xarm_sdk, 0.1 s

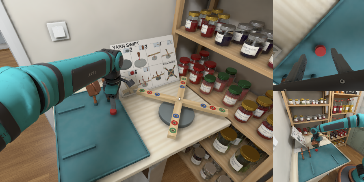R 327 541 89, 1 0 -100, -28 -96 0, 58. Base. Camera 329 -12 596, 14 77 -63, 98 -17 1
arm.set_servo_cartesian([327.1, 541.0, 88.5, -180.0, -0.4, -16.4])
arm.set_gripper_position(445)
base.move(0.0, 0.0, 0.0)

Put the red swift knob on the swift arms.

arm.set_servo_cartesian([312.1, 543.1, 57.5, -179.8, 0.1, -15.2])
